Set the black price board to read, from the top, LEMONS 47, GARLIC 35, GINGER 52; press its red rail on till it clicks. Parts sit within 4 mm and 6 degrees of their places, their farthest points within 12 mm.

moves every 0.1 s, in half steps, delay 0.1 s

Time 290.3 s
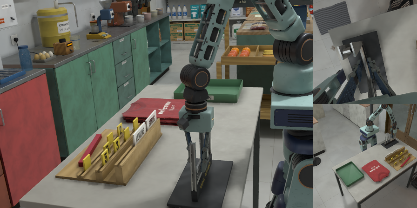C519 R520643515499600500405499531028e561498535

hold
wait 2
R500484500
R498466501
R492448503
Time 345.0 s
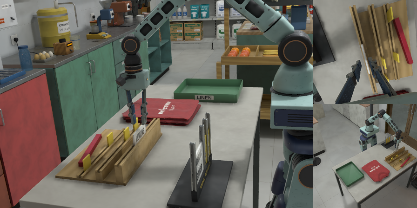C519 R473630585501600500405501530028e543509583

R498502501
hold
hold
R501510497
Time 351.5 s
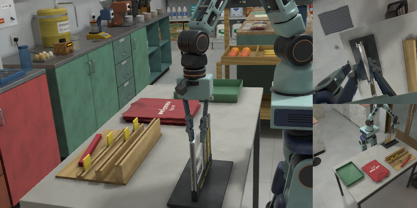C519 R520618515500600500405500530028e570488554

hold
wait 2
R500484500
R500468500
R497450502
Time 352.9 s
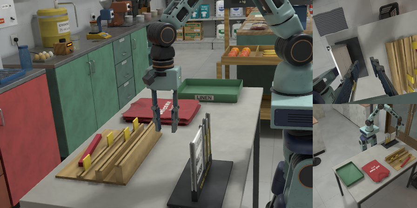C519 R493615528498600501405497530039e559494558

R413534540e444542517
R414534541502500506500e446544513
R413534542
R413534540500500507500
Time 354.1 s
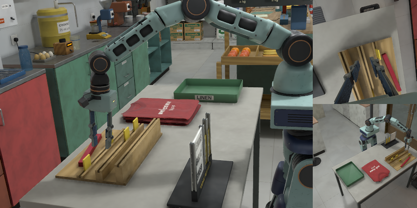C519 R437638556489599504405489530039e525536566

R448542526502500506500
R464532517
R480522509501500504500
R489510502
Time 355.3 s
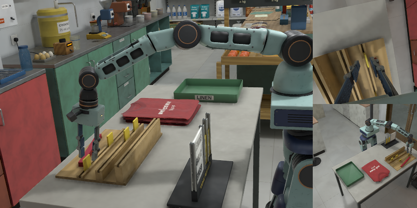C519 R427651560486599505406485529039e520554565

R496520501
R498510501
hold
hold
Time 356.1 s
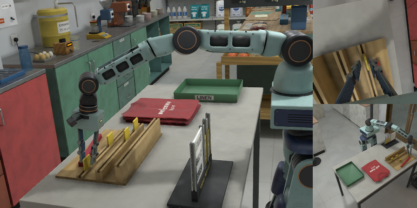C519 R426653560486599505406485529018e519557565

hold
hold
hold
hold
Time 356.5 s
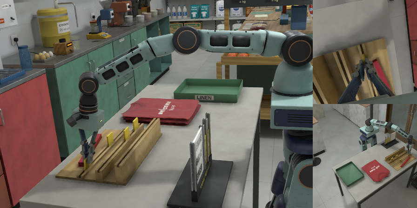C519 R426653560486599505406485529005e519557565

hold
hold
R502486499
R505468497
R512448497
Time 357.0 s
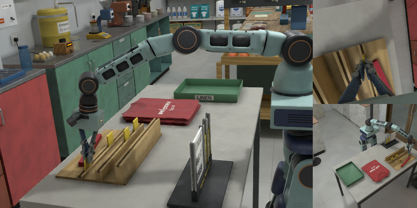C519 R426651560485599505406485529005e520554565

R523438494500498500500
R542436491502492499500
R562440485502482496500
R579446481504472495500
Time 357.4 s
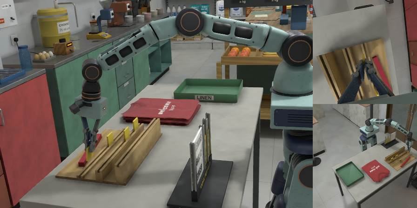C519 R433639558485599505404484525005e525534567

R587452479503466493500
R592454479503464493500e550418520
R592456479504462492500
R590456480504460492500
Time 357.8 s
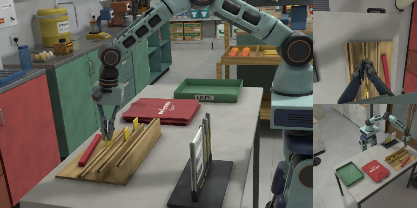C519 R452628554487599504401487500005e537514570

R590456480504462492500
R590456480502462492500
R592456479502462492500
R590456480503462493500
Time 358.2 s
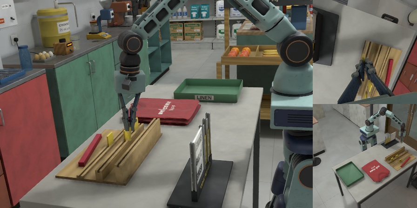C519 R472618549490599503405492471005e551500571

R592456479503460493500
R592456479502462492500e563456508
R590458480502462492500
R590460480500460493500
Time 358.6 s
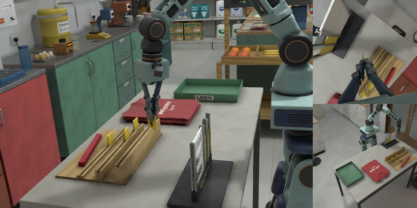C519 R492609545493600503417496445005e566489571

R594464478500460493500
R594474478500462493500
R592484479500462493500
R581492481500462493500
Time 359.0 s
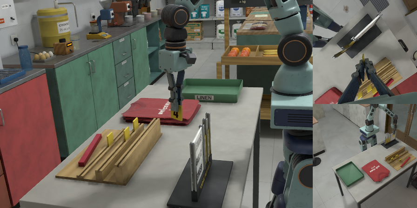C519 R512602540497600501436499423005e583482568

R571498483501462494500
R551502487499470496500
R532502490499476496500
R514500495498470497500
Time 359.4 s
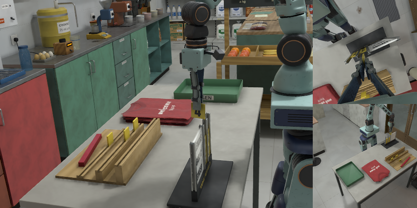C519 R526602537499600501457501410005e591480565

R503500498499458498500
R500500500500438500500
R498500501500422500500
R498500501500414500500
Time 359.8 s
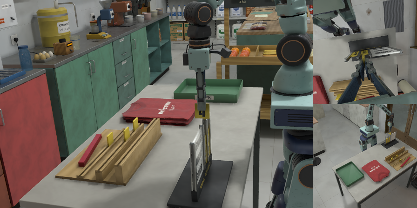C519 R527602537500600501495501400005e591480565

R500498500500412500500
R500498500500412500500
R500500500500412500500
R500500500500412500500
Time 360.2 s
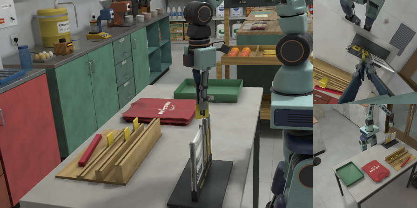C519 R527602537500600501558501418005e591480566

R499500498500416500500e496502512
R500500500500430500500
R498500501498450501500
R500500500498472501500
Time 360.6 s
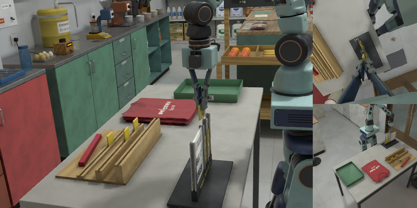C519 R527602537500600501593500462005e591480568

hold
hold
hold
R503508501502500499500
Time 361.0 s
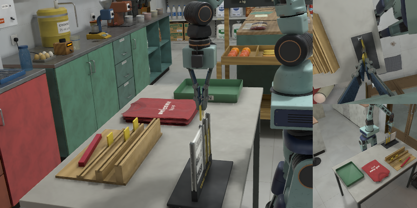C519 R527602537500600501595500470005e591480568

R506516501
R504522499
R502524499500498500500
R500528500
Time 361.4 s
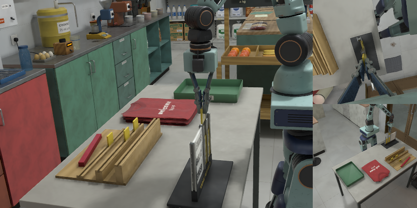C519 R528606537500600501595500470005e587481570

R501534502
R500542500
R500546500
R500538500
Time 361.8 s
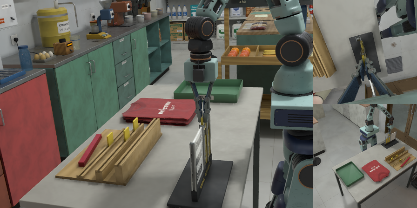C519 R528615537500600501596500471005e579484572

R500524500
R500510500
hold
R501500502
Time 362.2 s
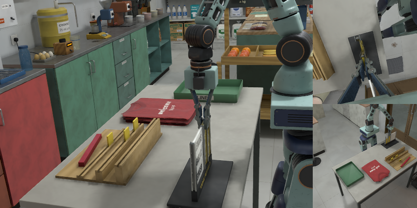C519 R528618537500600501596500471005e576485573

hold
hold
hold
R500500500502500499522
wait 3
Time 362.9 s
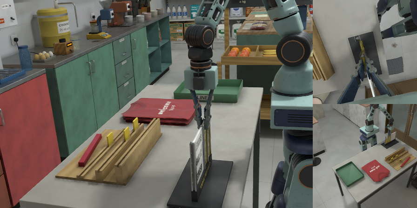C519 R528618537501600502596500471020e576485573

hold
hold
hold
hold
R500484500
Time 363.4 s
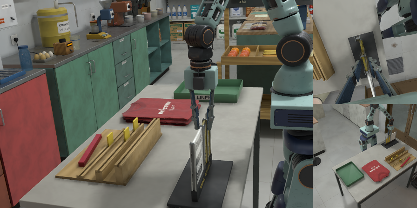C519 R528618537501600502596500471028e576485573

R501466502
R497446507
R490440514
R469464540500500500500
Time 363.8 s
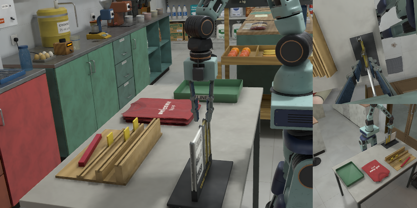C519 R527608538500600502596500470028e585482571

R449496568
R441518584e460518551
R439524585498500501500
R441526584
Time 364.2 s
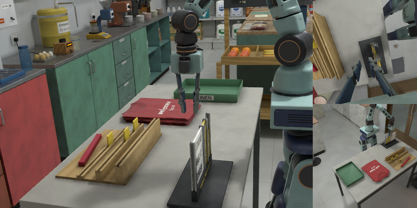C519 R515610555501600501596500471028e579485580

R441526584
R439528585
R440526582
R441526581
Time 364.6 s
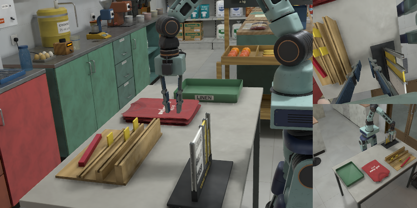C519 R503616573501600501596499471028e569492591

R441526584
R441526584499502503500
R441526584
R441526584
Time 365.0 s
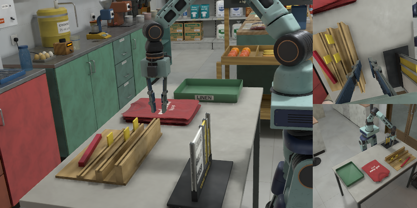C519 R490622591501600500595499470028e561502601

R440526582
R441526581
R441526584
R442526583e468564539
